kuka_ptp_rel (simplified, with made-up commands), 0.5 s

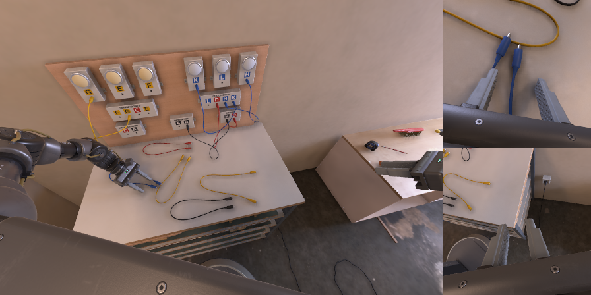R joints 76 82 -72 119 -55 8 82, 486 -389 333, 44 48 -76, 74 -67 1, 25. L joints 64 59 -119 65 -29 47 13, 416 456 16, -5 -65 -76, -100 8 0, 54. Torso joints 873. Base. Head 12 50. Camera 126 16 744, 63 14 -77, 21 -98 0

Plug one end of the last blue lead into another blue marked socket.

L: PTP_REL {A1 -0.10, A2 0.03, A3 0.03, A4 0.05, A5 0.05, A6 -0.04, A7 -0.01}
L: GRIP(18.2)
